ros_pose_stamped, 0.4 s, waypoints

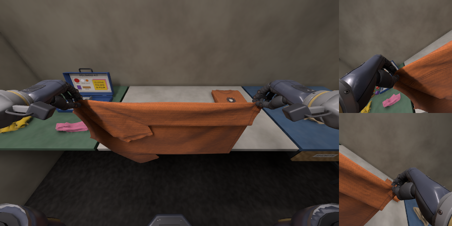R 423 -306 1215, 50 0 -86, 86 1 50, 0, tips 16 48 121, 22 59 126, 4 55 125, -13 50 122, -28 52 109. L 422 311 1216, 50 0 -87, -87 -1 -50, 1, tips 14 -44 122, 17 -60 125, 3 -59 126, -13 -54 122, -27 -54 109. Base. Head 0 42. Camera 115 0 1450, 74 0 -67, 0 -100 0
right_pose: {position: {x: 0.4229, y: -0.3059, z: 1.2154}, orientation: {x: 0.679, y: 0.686, z: 0.185, w: 0.184}}
right_gripper: {position: 0.0000}
right_thumb: {thumb_x: 0.0160, thumb_y: 0.0479, thumb_z: 0.1211}
right_index: {index_x: 0.0219, index_y: 0.0592, index_z: 0.1261}
right_middle: {middle_x: 0.0035, middle_y: 0.0547, middle_z: 0.1246}
right_ring: {ring_x: -0.0125, ring_y: 0.0500, ring_z: 0.1218}
right_little: {little_x: -0.0279, little_y: 0.0524, little_z: 0.1090}
left_pose: {position: {x: 0.4218, y: 0.3109, z: 1.2157}, orientation: {x: -0.688, y: 0.679, z: -0.180, w: 0.182}}
left_gripper: {position: 0.0005}
left_thumb: {thumb_x: 0.0145, thumb_y: -0.0439, thumb_z: 0.1220}
left_index: {index_x: 0.0172, index_y: -0.0599, index_z: 0.1253}
left_middle: {middle_x: 0.0030, middle_y: -0.0589, middle_z: 0.1256}
left_ring: {ring_x: -0.0131, ring_y: -0.0536, ring_z: 0.1220}
left_little: {little_x: -0.0272, little_y: -0.0543, little_z: 0.1090}
base: {forward: 0.0000, left: 0.0000, turn_left: 0.000}
head: {pan: -0.001, tilt: 0.734}

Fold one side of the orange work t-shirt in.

right_pose: {position: {x: 0.4263, y: -0.3059, z: 1.1712}, orientation: {x: 0.687, y: 0.693, z: 0.155, w: 0.153}}
right_thumb: {thumb_x: 0.0206, thumb_y: 0.0782, thumb_z: 0.1021}
right_index: {index_x: 0.0196, index_y: 0.0335, index_z: 0.1140}
right_middle: {middle_x: 0.0047, middle_y: 0.0444, middle_z: 0.1194}
right_ring: {ring_x: -0.0125, ring_y: 0.0499, ring_z: 0.1218}
right_little: {little_x: -0.0279, little_y: 0.0523, little_z: 0.1090}
left_pose: {position: {x: 0.4261, y: 0.3112, z: 1.1715}, orientation: {x: -0.694, y: 0.686, z: -0.153, w: 0.154}}
left_gripper: {position: 0.0000}
left_thumb: {thumb_x: 0.0208, thumb_y: -0.0767, thumb_z: 0.1019}
left_index: {index_x: 0.0200, index_y: -0.0358, index_z: 0.1142}
left_middle: {middle_x: 0.0042, middle_y: -0.0458, middle_z: 0.1192}
left_ring: {ring_x: -0.0129, ring_y: -0.0524, ring_z: 0.1215}
left_little: {little_x: -0.0271, little_y: -0.0543, little_z: 0.1090}
